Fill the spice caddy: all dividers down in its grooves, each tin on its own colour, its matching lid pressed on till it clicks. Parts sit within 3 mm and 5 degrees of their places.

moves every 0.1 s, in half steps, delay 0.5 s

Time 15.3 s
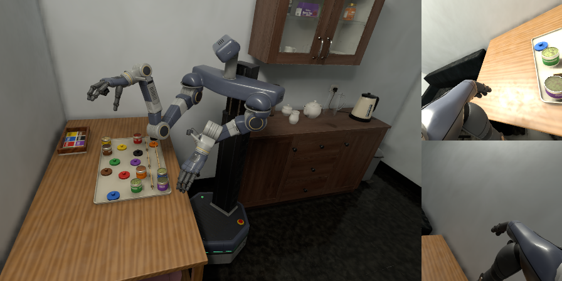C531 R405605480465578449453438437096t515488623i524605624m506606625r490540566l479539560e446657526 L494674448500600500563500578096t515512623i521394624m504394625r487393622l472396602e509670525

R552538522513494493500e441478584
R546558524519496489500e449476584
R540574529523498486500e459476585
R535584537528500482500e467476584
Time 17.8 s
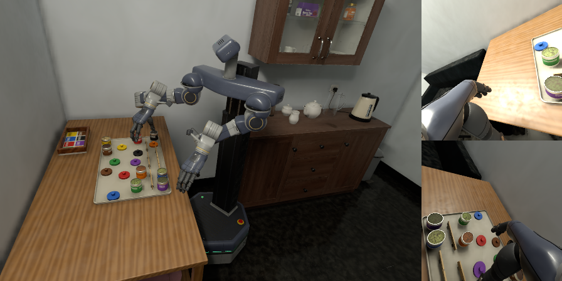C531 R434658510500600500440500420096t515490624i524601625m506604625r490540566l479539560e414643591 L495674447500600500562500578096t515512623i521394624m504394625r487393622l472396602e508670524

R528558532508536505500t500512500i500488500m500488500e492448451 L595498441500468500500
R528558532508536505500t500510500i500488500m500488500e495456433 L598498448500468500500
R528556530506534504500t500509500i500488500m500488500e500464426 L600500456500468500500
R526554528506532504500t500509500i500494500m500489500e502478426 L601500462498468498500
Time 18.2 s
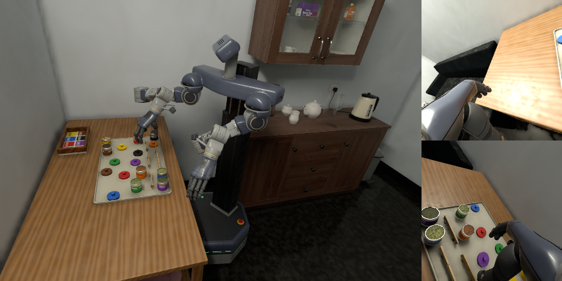C531 R438666515498600503427500431068t515505624i524586626m506590625r490540566l479539560e413636592 L506674437500600500550500587096t515512623i521394624m504394625r487393622l472396602e507668516

R518548522506524502500t500508500i500495500m500495500e505486440 L601500468498470498500
R513538513504516500500t500503500m500496500e505488456 L594500475500474500500
R507518509m500499500e504490480 L574498484500478500500
R504504504500502500500t500505499i499496499m500495499r500501499l500500499 L551498492500484500500
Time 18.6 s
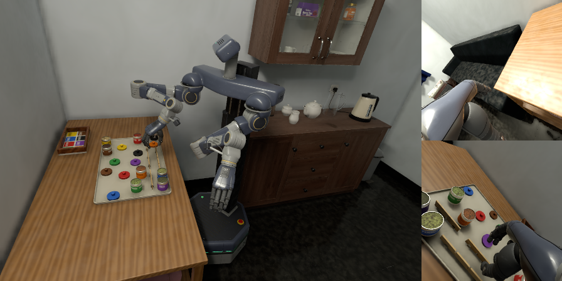C531 R444681523495599509410500456035t515521624i524570626m506573625r490540566l479539560e412623578 L529674423499600501524499597096t515512623i521394624m504394625r487393622l472396602e507665499

Rt500502500i500500499m500499500r500501500 L526498498
Rt500505499i500498499m500497499r500500499
Rt500499500i500502500m500501500r500500501 L500500502
hold
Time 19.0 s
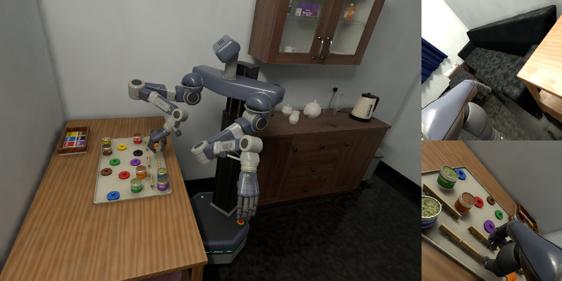C531 R447690527495599513404499471021t515528624i524563626m506565626r490540566l479539560e413620569 L550674417499600501503499600096t515512623i521394624m504394625r487393622l472396602e510663487

Rl500500501
hold
hold
L504498502
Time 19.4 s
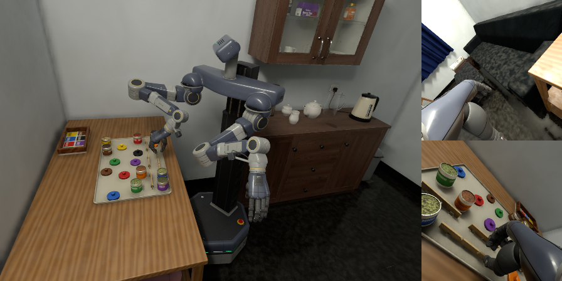C531 R447691527495599513404499471016t515531624i524562625m506562625r490540566l479539559e413620569 L555674416499600501498499600096t515512623i521394624m504394625r487393622l472396602e511663485

hold
R504498502
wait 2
R498504500
R494512498500502500500e500490498
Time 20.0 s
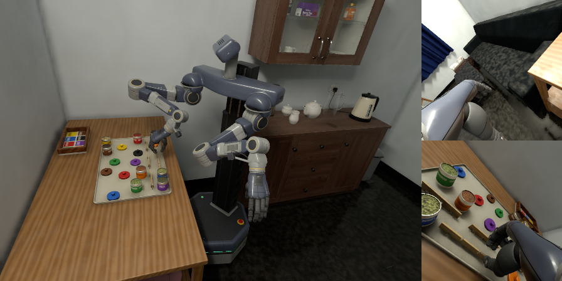C531 R447691527495599513404499471018t515530624i523563625m506563625r490540567l479539560e413620569 L555674416500600500498499600096t515512623i521394624m504394625r487393622l472396602e511663485

R494518498e500484494
R498522500e503490488
R500532502e501502488
R502540500
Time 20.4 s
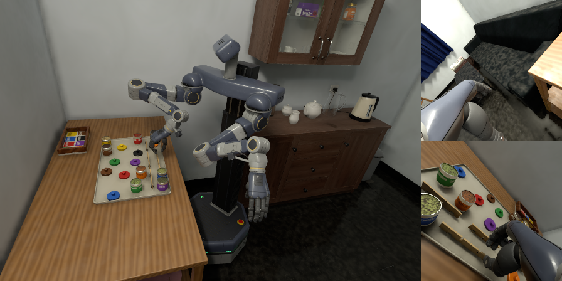C531 R448691527495599513404499471018t515530624i523563625m506563625r490540567l479539560e413621569 L555674416500600500498499600096t515512623i521394624m504394625r487393622l472396602e511663485

R502540500
R502530500
R502518502500500500500
hold
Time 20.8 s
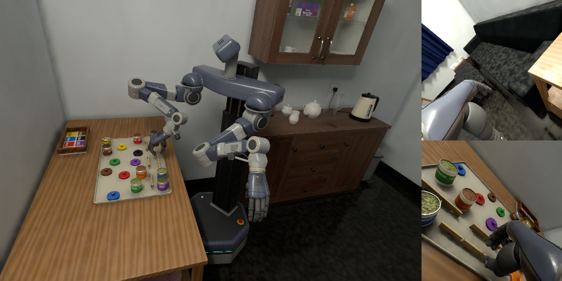C531 R446695527496599513404499471018t515530624i523563625m506563625r490540567l479539560e413619566 L555674416500600501498499600096t515512623i521394624m504394625r487393622l472396602e511663485

hold
hold
Rt500504500i500496500m500496500
hold
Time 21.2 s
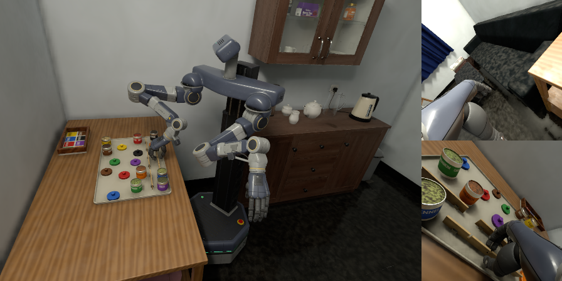C531 R446703527496599513404500471018t515530624i523563625m506563625r490540567l479539560e413624564 L555674416500600501498499600096t515512623i521394624m504394625r487393622l472396602e511663485

Rm500496500
Rt500503500i500496500m500495500
Rt500503500i500496500
Ri500496500m500495500
Rt500503500i500496500m500495500
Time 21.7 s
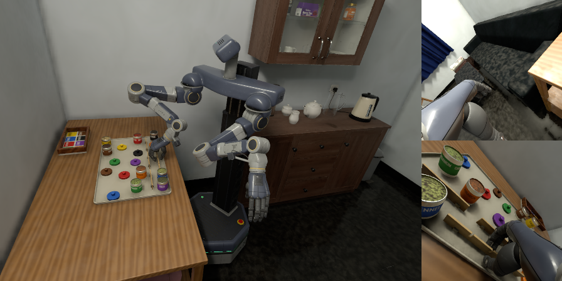C531 R447703527496599513404500471013t515533624i523560625m506560625r490540567l479539560e413624564 L555674416500600501498499600096t515512623i521394624m504394625r487393622l472396602e511663485

Rt500503500i500496500m500501500
Rt500503500i500501500
Rt500504500m500501499
Rt501509497i499494498m500493498r500500499l500500499
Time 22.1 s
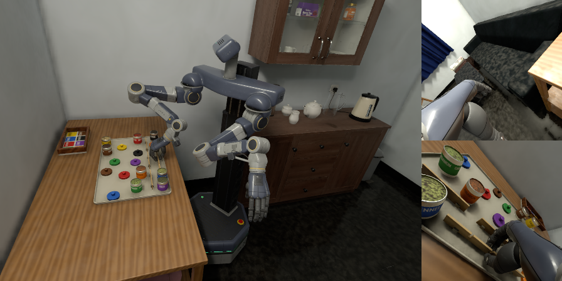C531 R447703527496599513404500471005t515536624i523556625m506556625r490540567l479539560e413624564 L555674416500600501498499600096t515512623i521394624m504394625r487393622l472396602e511663485

Rt503524489i497484494m499485493r500500497l501500497
Rt505537477i495476488m498478487
Rt506539475i494476488m498478486r500500497
R498484502m498478486r500500497l501500497
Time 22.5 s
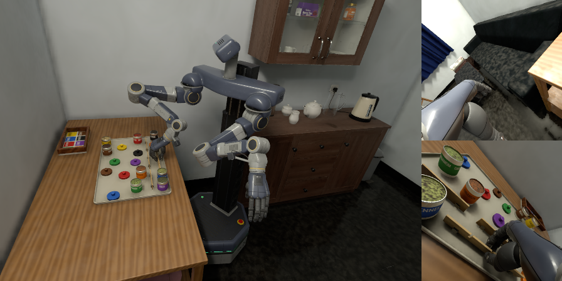C531 R447703527496599513404500471003t515539624i524556626m506556625r490540567l479539560e413624564 L555674416500600501498499600096t515512623i521394624m504394625r487393622l472396602e511663485

R492462503500500498500r500500497
R469448510r500500497e495444558
R438446517r500500497l500500498e501428590
R418450526500498500500e506454629
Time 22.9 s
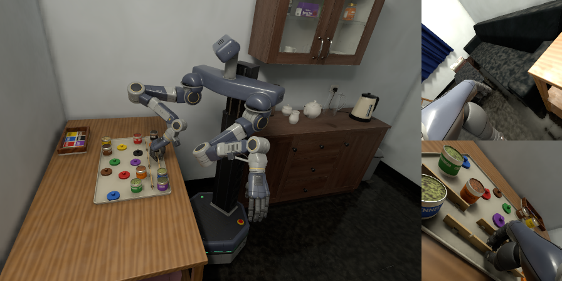C531 R446703527496599513404500471000t515541623i523553625m506554625r490540564l479539557e413624564 L555674416500600501498499600096t515512623i521394624m504394625r487393622l472396602e511663485

R407456529i494476487r500501497l500501498e512496647
R401466530e524508632
R397474530
R395482530r499501498l500501499
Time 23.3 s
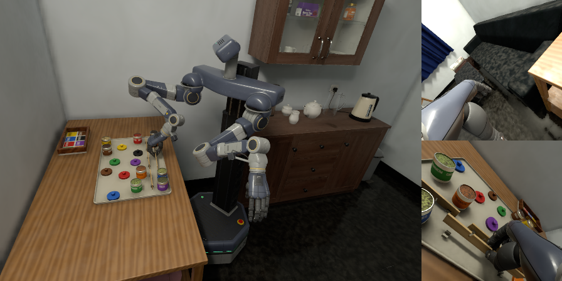C531 R439694528497599514404501471000t515542623i524553626m507554625r490540560l479539554e413613577 L555674416500600501498499600096t515512623i521394624m504394625r487393622l472396602e511663485

R397490530e531488567
R397496532e526492550
R397498532500498502500t507538476r500502499l500501499e521498538
R397500532e516502527
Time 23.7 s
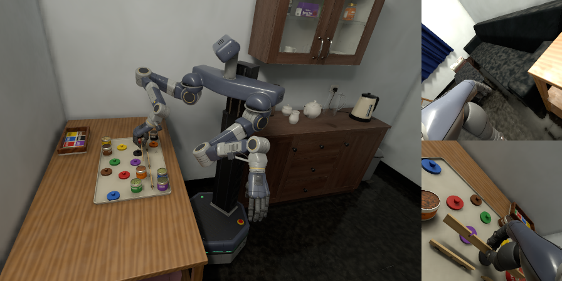C531 R418686534497599514404501471000t515542623i524553625m507554625r490541558l479540552e417611605 L555674416500600500498500600096t515512623i521394624m504394625r487393622l472396602e511663485

R397500530e509506517 L502500500
R397498530e503510510
R399498530e498512502
R399500530e492514493
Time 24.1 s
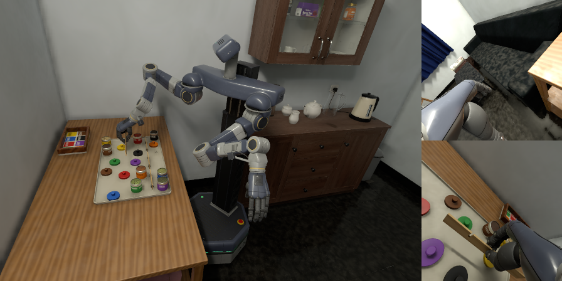C531 R394685541497599514405501470000t515542623i524553625m507553625r490542556l478541551e423610618 L555674416500600501498499600096t515512623i521394624m504394625r487393622l472396602e511663485

R397500528498498502500e487518485
R397502528e485524483
R399504530e480530474
R399506530e477532466
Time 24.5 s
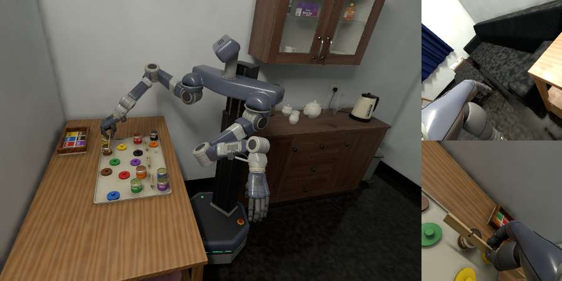C531 R371686547497599514405501470000t515542623i524553625m507553625r490543556l478542551e424611620 L555674416500600500498500600096t515512623i521394624m504394625r487393622l472396602e511663485

R397508528
R402508526
R406510527
R424514522500498502500
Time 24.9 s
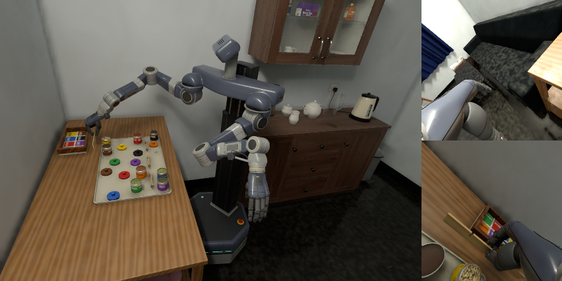C531 R350686553497599513405501469000t515542623i524553625m507553625r490543556l478542551e422615618 L555674416500600500498500600096t515512623i521394624m504394625r487393622l472396602e511663485

R449518514
R475514506
R494504502
hold
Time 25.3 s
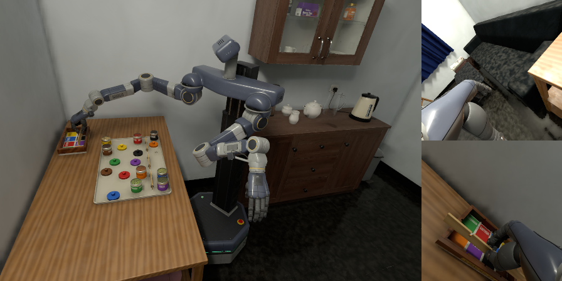C531 R328688559497599513405501469000t515542623i524553625m507553625r490543556l478542551e417623609 L555674416500600500498500600096t515512623i521394624m504394625r487393622l472396602e511663485

hold
hold
hold
hold
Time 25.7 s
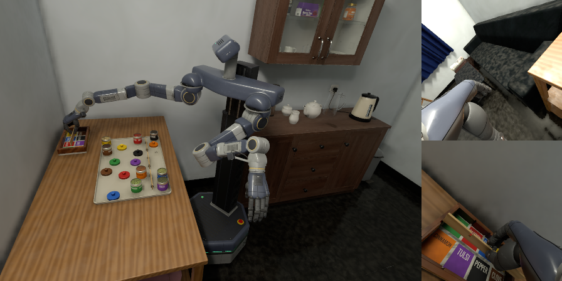C531 R317692562496599513405500468000t515542623i524553625m507553625r490543556l478542551e414630598 L555674416500600500498500600096t515512623i521394624m504394625r487393622l472396602e511663485

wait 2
R504498498
R504502498497498508500
R504506496493494513500e510504529
R504506498493496509500
R504506498
R506504500
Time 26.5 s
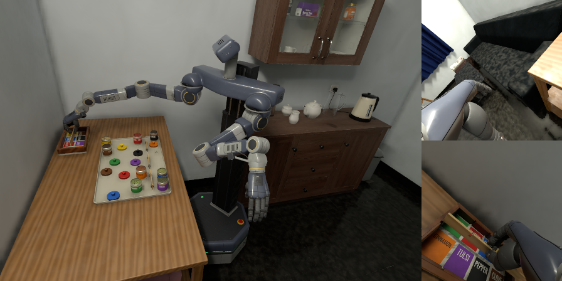C531 R317692561496599513405500468000t515542623i524553625m507553625r490543556l478542551e414630598 L555674416500600500498500600096t515512623i521394624m504394625r487393622l472396602e511663485

R508500503
R510500503t507537477m497477486
R508498503
R504498502
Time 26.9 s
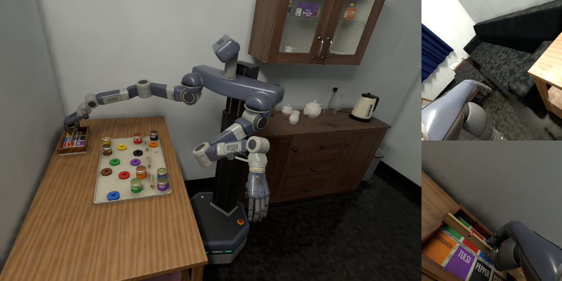C531 R317694561489599509406493466000t515542623i524553625m507553625r490543556l478542551e415631603 L555674416500600500498500600096t515512623i521394624m504394625r487393622l472396602e511663485

R500498502
R498498500
R498498500
hold
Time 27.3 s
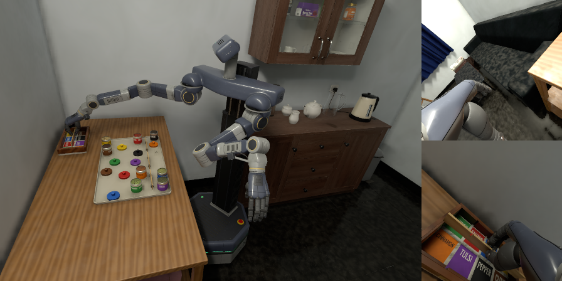C531 R318694561489599509406493466000t515542623i524553625m507553625r490543556l478542551e416631604 L554674416500600501498499600096t515512623i521394624m504394625r487393622l472396602e511663485

R504498502
R508498503
R508500503
R506504500
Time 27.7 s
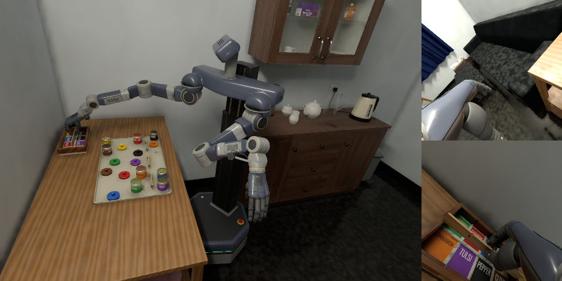C531 R317695561489599509406493466000t515541623i524553625m507553625r490543556l478542551e415632603 L555674416500600500498500600096t515512623i521394624m504394625r487393622l472396602e511663485

R504508500
R504510498m497477484
R504510498
R504510498
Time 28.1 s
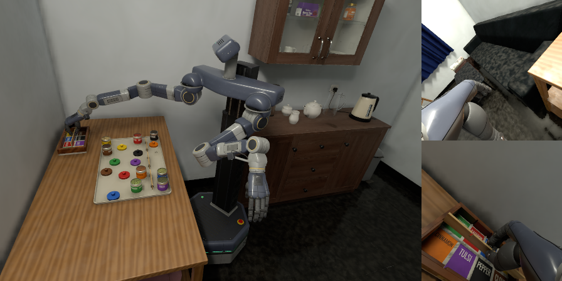C531 R318695562489599509406493466000t515541623i524553625m507553625r490543556l478542551e415632604 L555674416500600500498500600096t515512623i521394624m504394625r487393622l472396602e511663485

R504510500
R504508500
R504508500
R504510500
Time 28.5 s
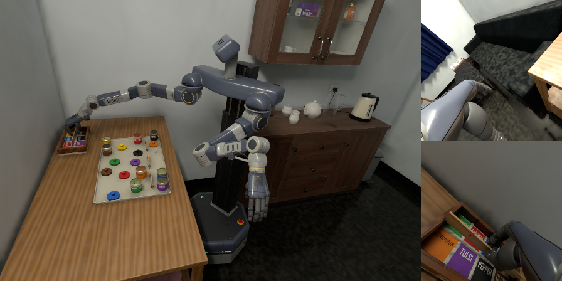C531 R318696561489599509406493466000t515541623i524553625m507553625r490543556l478542551e415633603 L555674416500600500498500600096t515512623i521394624m504394625r487393622l472396602e511663485

R504510502
R504508502
R504504500
R504502500
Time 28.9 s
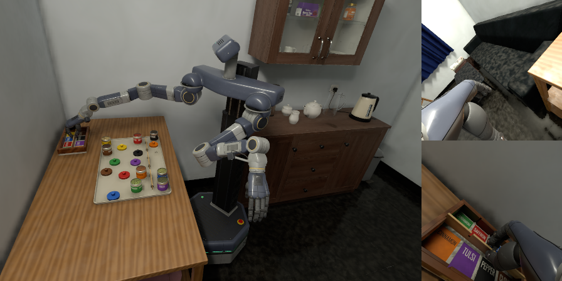C531 R318699561489599509406493466000t515541623i524553625m507553625r490543556l478542551e415634603 L555674416500600500498500600096t515512623i521394624m504394625r487393622l472396602e511663485

R504500500
hold
hold
Rt504522490i497486494m498486492
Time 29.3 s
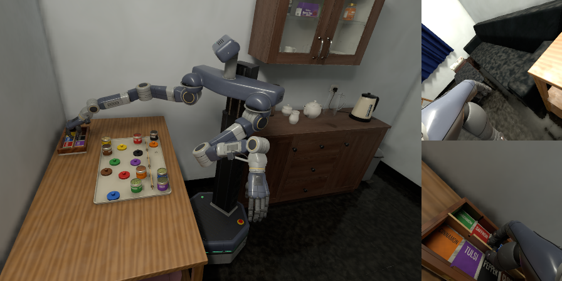C531 R318701561489599509406493466000t515541623i524553625m507553625r490543556l478542551e415636602 L555674416500600500498500600096t515512623i521394624m504394625r487393622l472396602e511663485

R504498500t500502499i500499499m500498499
Rt500499500i500501500m499501500
R506494498t499498500i499503500m498503500
R506474500500498500500t500497500i500503500m499503500
R508452501500496502500t500493500i500507499m500507499r500499502l500499501e499470512
R522444500498484500500t500492500i499508499m499508499r500498504l500499504
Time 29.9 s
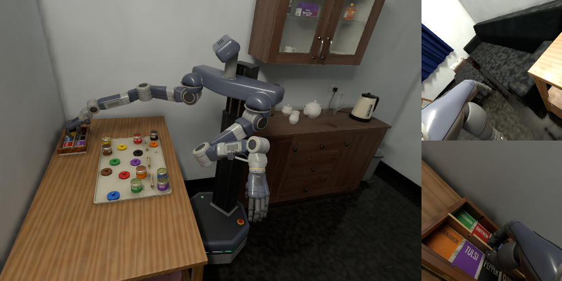C531 R317701561489599509406493466000t516541623i525553626m509553625r490543556l478542551e415636602 L555674416500600500498500600096t515512623i521394624m504394625r487393622l472396602e511663485

R538450497496472498500t499494501i499506500m499506500r500499503l500499503
R544464499496466498500i499502501r500499506l501499505
R544476497496464498500l500500503
R546488496496462496500i500499500r500500504l500500503
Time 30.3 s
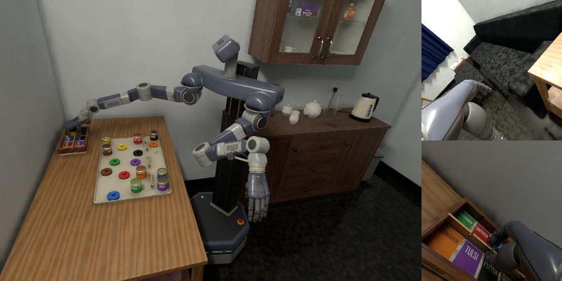C531 R318700561490599509406493466003t516538623i524557626m507557626r490543556l478542551e415635603 L554674416500600500498499600096t515512623i521394624m504394625r487393622l472396602e511663485

R546492496496462496500r500500502l500500502
R546492498496464496500r500500502
R546490498496464496500
R546492498496464496500l501500501e509510513
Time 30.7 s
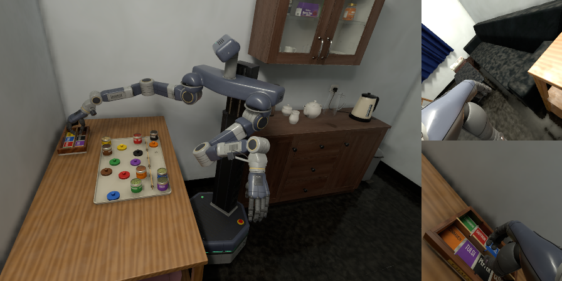C531 R325689561489599505416493447018t515531624i523564626m506564625r490541561l478540555e420632614 L555674416500600500498500600096t515512623i521394624m504394625r487393622l472396602e511663485

R546494498498464496500r500499501
R544492498498462496500
R544492496498462496500l500499501
R546492498498464494500
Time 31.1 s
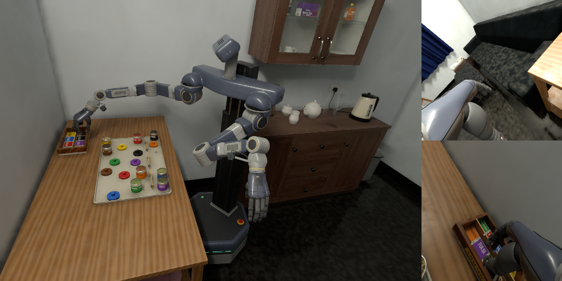C531 R335688560491600500433494426018t515531624i524563625m506564625r490541565l478540558e423636620 L555674416500600500498499600096t515512623i521394624m504394625r487393622l472396602e511663485

R546492498498464494500
R546494498500464494500e498498496
R544496496500464496500e494494494
R544496496500464496500
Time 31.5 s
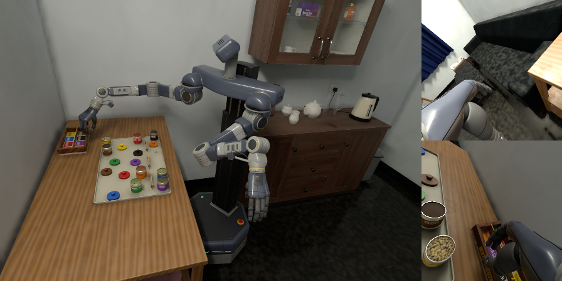C531 R344687559494600497453494412018t515531624i524563625m506564625r490540566l479540559e425637621 L555674416500600500498500600096t515512623i521394624m504394625r487393622l472396602e511663485

R546496496500464494500
R546498496500464494500
R544498496500464494500
R544498496502464494500
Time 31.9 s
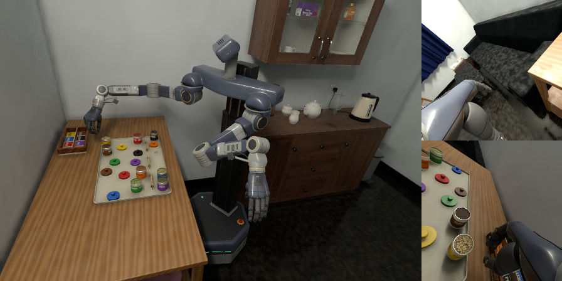C531 R355685559500600495482495402018t515531624i524563625m506564625r490540566l478539560e425638621 L555674416500600500498500600096t515512623i521394624m504394625r487393622l472396602e511663485

R546500496502464496500e489496487
R546500496502462496500e491494487
R546500496502462496500e491492487
R547500494502464496500e491496487
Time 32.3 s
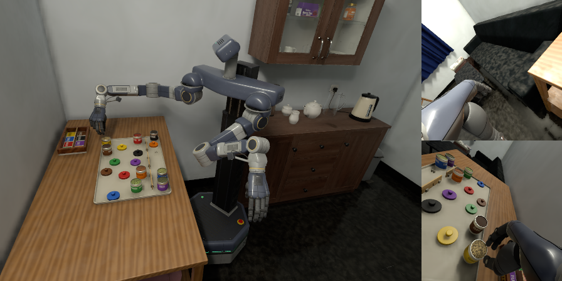C531 R364685558505600496510496401018t515531624i524563625m506564625r490540566l478539560e424639620 L555674416500600500498500600096t515512623i521394624m504394625r487393622l472396602e511663485

R546500496502466496500
R546500496504464496500
R546500496504464496500
R547500494504464496500
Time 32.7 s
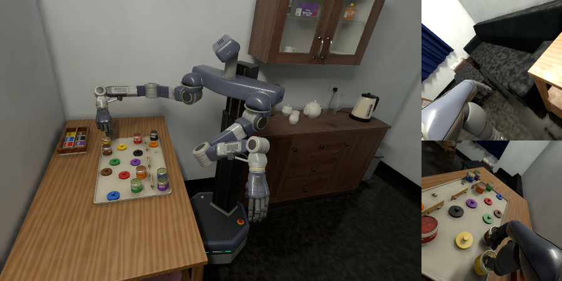C531 R374686557509600500537497407018t515531624i524563625m506564625r490540566l478539560e422638618 L555674416500600500498500600096t515512623i521394624m504394625r487393622l472396602e511663485

R547502494504464496500
R546502496504464496500e493494487
R546500496504464498500e491490487
R546500496504464498500e491486487
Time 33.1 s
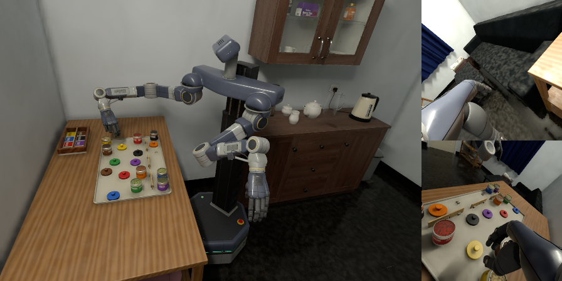C531 R384686556511599505561498421018t515531624i524563625m506564625r490540566l478539560e421638616 L555674416500600500498500600096t515512623i521394624m504394625r487393622l472396602e511663485

R546500496504464498500e491474489
R547500494504464498500e489470485
R549500494506464498500e487468481
R549500494506464498500e491464485
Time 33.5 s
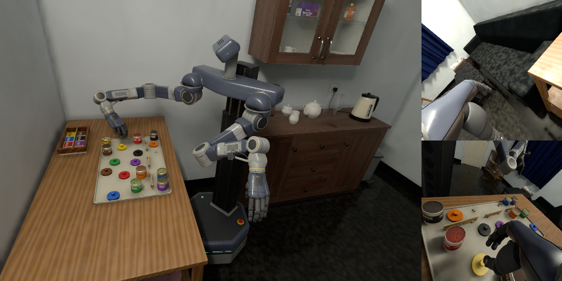C531 R393687556511599511580498440018t515531624i524563625m506564625r490540566l478539560e420637614 L555674416500600500498500600096t515512623i521394624m504394625r487393622l472396602e511663485

R546502496504466500500e489464481
R546500496504464500500e492460479
R548500496504464500500e490462473
R548502496504464498500e490476471
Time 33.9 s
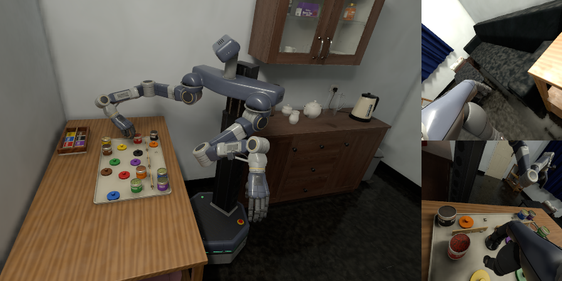C531 R403687555508598517594499465018t515531624i524563625m506564625r490540566l478539560e418631611 L555674416500600500498500600096t515512623i521394624m504394625r487393622l472396602e511663485

R548502496504466500500e490478469
R546504496504466502500e492474471
R542508497504468502500e492484471
R534510497504476500500e492496471
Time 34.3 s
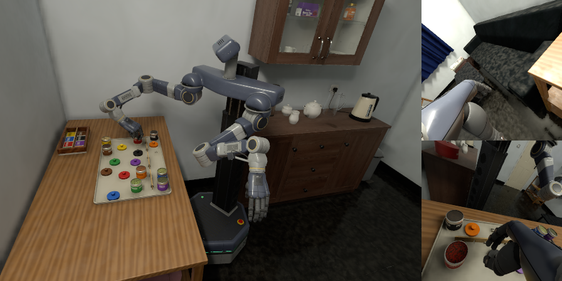C531 R413688554502597523600500492018t515531624i524563625m506564625r490540566l478539560e416622607 L555674416500600500498500600096t515512623i521394624m504394625r487393622l472396602e511663485

R524512498502484500500
R512508499500492500500
hold
hold
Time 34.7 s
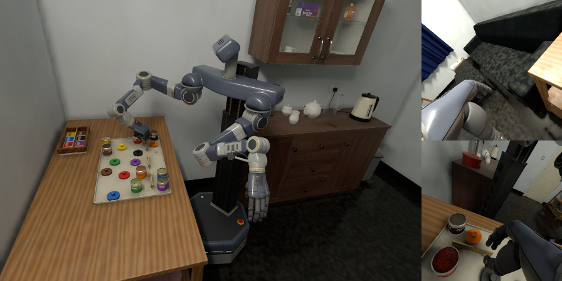C531 R422689553495597525598500518018t515531624i524563625m506564625r490540566l478539560e415617601 L555674416500600500498500600096t515512623i521394624m504394625r487393622l472396602e511663485

hold
hold
hold
hold
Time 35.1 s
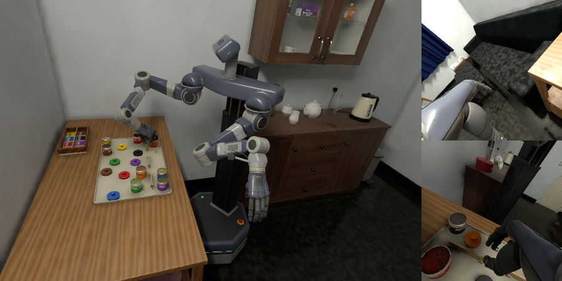C531 R426691553492596526596500529018t515531624i524563625m506564625r490540566l478539560e414618599 L555674416500600501498499600096t515512623i521394624m504394625r487393622l472396602e511663485

hold
R498506502502500500500
R494514504502498500500
R496520504
R500524502
R502532500
R502538500
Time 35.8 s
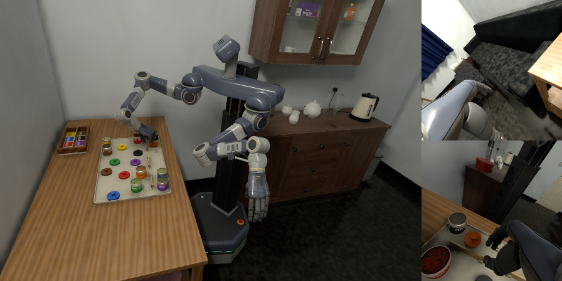C531 R426691553492596527596500528018t515531624i524563625m506564625r490540566l478539560e414618599 L555674416500600500498500600096t515512623i521394624m504394625r487393622l472396602e511663485

R502534500e497518490
R502524500e498508494
R502512500
R502502500
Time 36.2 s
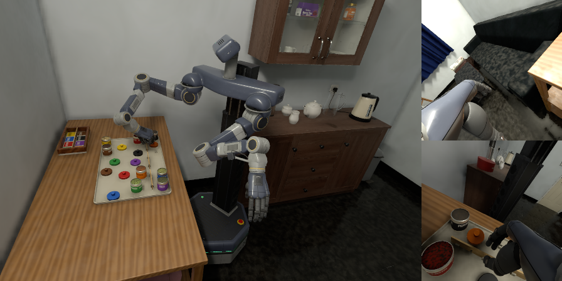C531 R425696553492596527596500529018t515531624i524563625m506564625r490540566l478539560e414621598 L555674416500600500498500600096t515512623i521394624m504394625r487393622l472396602e511663485

hold
hold
Rt500504500i500496500m500496500
Rt500505500i500495500m500495500
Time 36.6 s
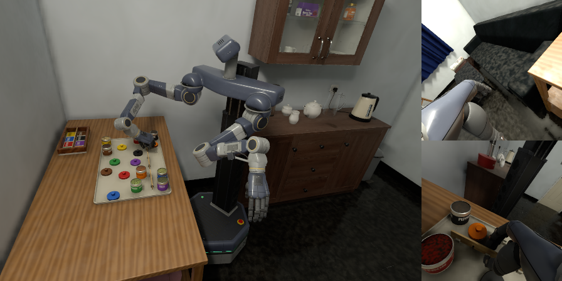C531 R425703553492596527596500529018t515531624i524563625m506564625r490540566l478539560e413625597 L555674416500600501498499600096t515512623i521394624m504394625r487393622l472396602e511664485

Rt500505500i500495500m500495500
Rt500505500i500494500m500495500
Rt500504500i500494500m500495500
Rt500504500i500494500m500500499
Rt500505500i500495500
